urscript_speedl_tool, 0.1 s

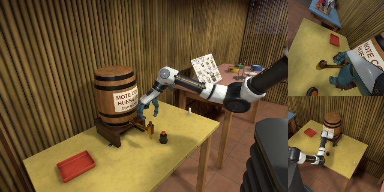R 4 429 736, 0 100 0, -96 0 -26, 48, tips 15 15 124, 24 78 126, 6 78 125, -10 40 66, -21 39 59. Base. Camera 621, -2 40 92, 100 5 0

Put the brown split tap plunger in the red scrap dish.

speedl(in_tool([0.107, 0.004, -0.035, 0.00, 0.00, 0.00]), a=5)
rq_move(127)
set_thumb([0.000, 0.000, 0.000])
set_index([0.000, 0.000, 0.000])
set_middle([0.000, 0.000, 0.000])
set_ring([0.000, 0.000, 0.000])
set_little([0.000, 0.000, 0.000])
set_base([0.000, 0.000, 0.00])
